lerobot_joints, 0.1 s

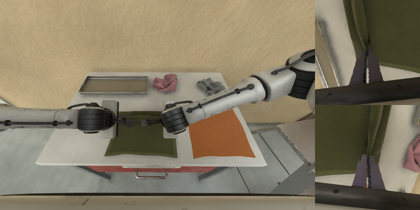R joints 88 18 -115 117 44 -77 22, 448 -43 838, 53 1 -85, 85 -1 53, 5. L joints 74 48 -103 128 34 -76 1, 446 170 838, 52 -1 -85, -85 0 -52, 6. Torso joints 368. Base. Head 0 52. Camera 145 0 1330, 62 0 -79, 0 -100 0
{"right_j1.pos": 87.7, "right_j2.pos": 18.1, "right_j3.pos": -114.9, "right_j4.pos": 116.9, "right_j5.pos": 43.5, "right_j6.pos": -77.4, "right_j7.pos": 21.9, "right_grip.pos": 4, "left_j1.pos": 74.2, "left_j2.pos": 48.2, "left_j3.pos": -102.5, "left_j4.pos": 128.5, "left_j5.pos": 33.9, "left_j6.pos": -76.5, "left_j7.pos": 1.4, "left_grip.pos": 5, "t1.pos": 368.5, "forward.pos": 0.0, "left.pos": 0.0, "turn_left.pos": 0.0, "pan.pos": 0.1, "tilt.pos": 51.9}

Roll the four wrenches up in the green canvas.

{"right_j1.pos": 87.5, "right_j2.pos": 18.0, "right_j3.pos": -115.1, "right_j4.pos": 117.2, "right_j5.pos": 43.2, "right_j6.pos": -77.8, "right_j7.pos": 22.4, "right_grip.pos": 3, "left_j1.pos": 73.9, "left_j2.pos": 48.2, "left_j3.pos": -102.7, "left_j4.pos": 128.8, "left_j5.pos": 33.3, "left_j6.pos": -76.8, "left_j7.pos": 1.8, "left_grip.pos": 3, "t1.pos": 368.5, "forward.pos": -0.2, "left.pos": 0.0, "turn_left.pos": 0.0, "pan.pos": 0.1, "tilt.pos": 52.1}
